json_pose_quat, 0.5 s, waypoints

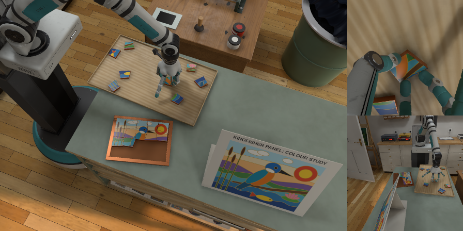R 618 168 30, 0 0 -100, 99 17 0, 38, tips 0 -23 150, 112 -36 129, 17 24 148, -16 23 148, -112 -36 129. Base. Camera 842 -515 1113, -11 42 -90, 94 34 4
{"arm": {"position": [0.618, 0.168, 0.030], "rotation": [0.000, -0.645, -0.764, 0.001], "gripper": 0.038, "thumb": [0.000, -0.023, 0.150], "index": [0.112, -0.036, 0.129], "middle": [0.017, 0.024, 0.148], "ring": [-0.016, 0.023, 0.148], "little": [-0.112, -0.036, 0.129]}, "base": [0.000, 0.000, 0.000]}

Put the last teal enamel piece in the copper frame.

{"arm": {"position": [0.618, 0.168, 0.029], "gripper": 0.017, "thumb": [0.000, 0.000, 0.139], "index": [0.112, -0.036, 0.130], "middle": [0.012, 0.009, 0.143], "ring": [-0.011, 0.011, 0.144]}}
